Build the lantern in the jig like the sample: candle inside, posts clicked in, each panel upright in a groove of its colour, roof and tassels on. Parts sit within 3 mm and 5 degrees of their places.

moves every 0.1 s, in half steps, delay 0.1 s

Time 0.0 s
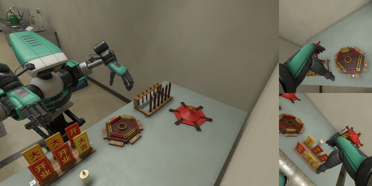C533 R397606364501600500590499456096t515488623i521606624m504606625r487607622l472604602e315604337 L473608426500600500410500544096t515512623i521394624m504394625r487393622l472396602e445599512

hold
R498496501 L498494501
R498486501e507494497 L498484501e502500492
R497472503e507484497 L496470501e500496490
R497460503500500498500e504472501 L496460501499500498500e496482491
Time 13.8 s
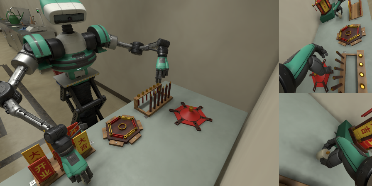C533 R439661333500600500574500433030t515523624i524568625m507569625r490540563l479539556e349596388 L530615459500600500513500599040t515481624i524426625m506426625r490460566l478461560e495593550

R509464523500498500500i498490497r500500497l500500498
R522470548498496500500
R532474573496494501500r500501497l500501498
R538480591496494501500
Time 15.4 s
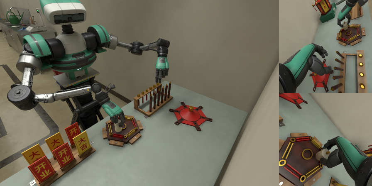C533 R470650400503599488586491449030t515523624i524568625m507568625r490543556l478541551e366602392 L530615459500600500513500599040t515481624i524426625m506426625r490460566l478461560e495593550

R520502548498498500500
R509500523500498500500
hold
hold
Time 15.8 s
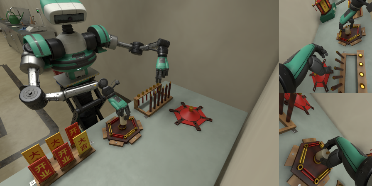C533 R474651411503599487587490451030t515522624i524568625m507568625r490543556l478541551e374605396 L530615459500600500513500599040t515481624i524426625m506426625r490460566l478461560e495593550

hold
R494508492
R487514485498500500500
R487518485
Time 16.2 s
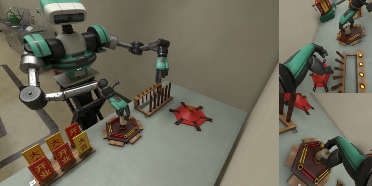C533 R474651411503599487587491451030t515523624i524568625m507568625r490543556l478541551e373605395 L530615459500600500513500599040t515481624i524426625m506426625r490460566l478461560e495593550

R494514492
R497512497
R500508500
R499506504
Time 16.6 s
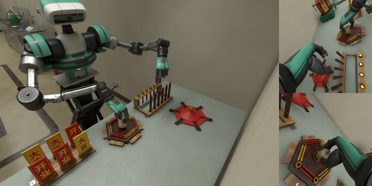C533 R472655409504599486587490452030t515523624i524568625m507568625r490543556l478541551e371606395 L529615459500600500513500599040t515481624i524426625m506426625r490460566l478461560e495593550

R499504506
R499502506502500499500
R499500504506500501500
R500500498512500503500
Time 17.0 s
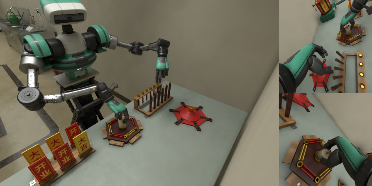C533 R472656409504599487587490452030t515523624i524568625m507568625r490543556l478541551e370606396 L530615459500600500513500599040t515481624i524426625m506426625r490460566l478461560e495593550

R502502492518500504500e497490493
R501504486519500505500
R503506486516500504500
R502504492510500502500
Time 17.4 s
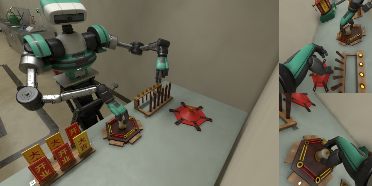C533 R472656408501600497587497451030t515523624i524568625m507568625r490543556l478541551e370605395 L530615459500600500513500599040t515481624i524426625m506426625r490460566l478461560e495593550

hold
hold
R500502498502500500500
R501508496
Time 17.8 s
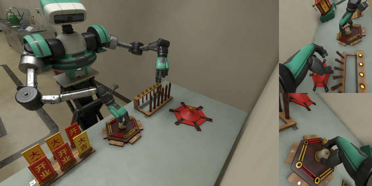C533 R473657408500600502587500451030t515522624i524568625m507568625r490543556l478541551e370605395 L530615459500600500513500599040t515481624i524426625m506426625r490460566l478461560e495593550

R500510498502500500500
R500508500
hold
hold
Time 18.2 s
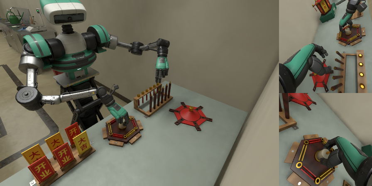C533 R473658407500600503587501451030t516522624i524568625m507568625r490543556l478541551e370605395 L529615459500600500513500599040t515481624i524426625m506426625r490460566l478461560e495593550

R499506498t501515497i499493499m499493498 L515496514500492500500t500497500i500503500m500502500
Rt500505499i500498499m500498499 L530490532500484500500t500495500
Rt500499500i500501500m500501500 L543490545500474500500t501485498i499507499m500507498r500500498l501500498
Rt500499500i500502500m500502500 L546492550502466500500t500498500i500502500m500502500r499500500l501500500
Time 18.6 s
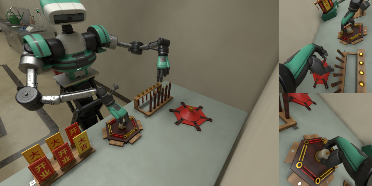C533 R473658407500600503587501451031t516522624i524568625m506568625r490543556l478541551e370606395 L532614462500600500507500600036t515479624i524428625m506428625r490460566l478461560e495592552

Rt500499500i500502500m500502500 L546496548502462500500t499502500i500499500m500499500r500500501
Rt500498500i500502500m500503500 L545500545500460500500r500500501l500500501
Rt500495500i500506500m500507500r500499501l500499501 L541506545500460500500
R500496500t500491500i500510500m500510500r500500503l501498503 L539512544500462498500
